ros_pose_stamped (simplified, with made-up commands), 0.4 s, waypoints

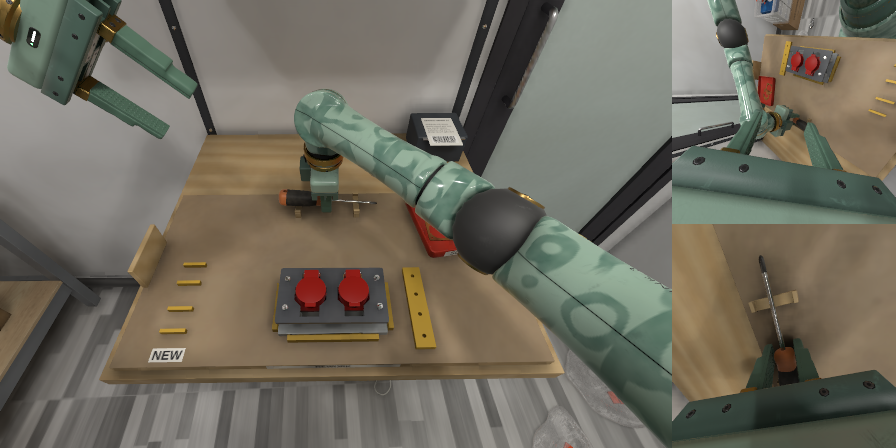R 601 19 41, 14 0 -99, -99 0 -14, 27. L 466 183 325, 1 -70 -71, -1 71 -70, 60. Base. Head 0 50. Camera 151 0 500, 64 0 -77, 0 -100 0
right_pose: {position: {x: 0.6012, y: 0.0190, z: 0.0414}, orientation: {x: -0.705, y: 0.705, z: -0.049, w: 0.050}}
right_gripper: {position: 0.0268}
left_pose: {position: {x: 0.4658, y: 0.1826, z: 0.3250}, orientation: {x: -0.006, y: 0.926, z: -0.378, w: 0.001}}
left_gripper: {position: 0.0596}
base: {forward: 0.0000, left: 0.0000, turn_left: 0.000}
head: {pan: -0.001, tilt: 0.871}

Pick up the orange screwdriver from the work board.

right_pose: {position: {x: 0.6003, y: 0.0193, z: 0.0429}, orientation: {x: -0.704, y: 0.707, z: -0.045, w: 0.051}}
right_gripper: {position: 0.0168}
left_pose: {position: {x: 0.4657, y: 0.1827, z: 0.3250}, orientation: {x: -0.006, y: 0.926, z: -0.378, w: 0.001}}
left_gripper: {position: 0.0597}
base: {forward: 0.0002, left: -0.0009, turn_left: 0.000}
